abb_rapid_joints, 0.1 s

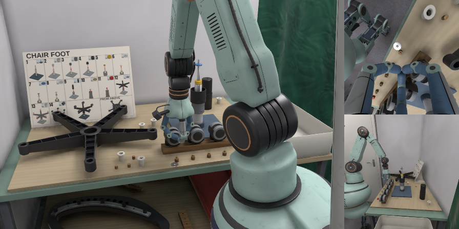R joints 75 13 137 21 28 -2, 58 -320 86, 0 -1 -100, -2 -100 1, 3, tips 0 -10 133, 8 5 133, -8 5 133. Torso joints 216. Base. Camera 294 576 581, -21 -89 -40, -97 24 -2
MoveAbsJ [75.3,13.4,136.9,20.5,28.1,-2.0], vmax, fine, tool0;
g_MoveTo 3.3;
Set_thumb [0.0,-10.0,132.6];
Set_index [8.3,5.1,133.0];
Set_middle [-8.1,4.5,132.9];
Set_torso [215.6];
Set_base [0.0,0.0,0.0];

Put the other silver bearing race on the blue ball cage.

MoveAbsJ [75.3,13.3,136.9,20.4,28.2,-1.4], vmax, fine, tool0;
g_MoveTo 0.0;
Set_thumb [0.0,-13.5,133.1];
Set_index [11.3,6.5,132.9];
Set_middle [-11.1,6.6,132.8];
Set_base [0.2,0.2,0.0];
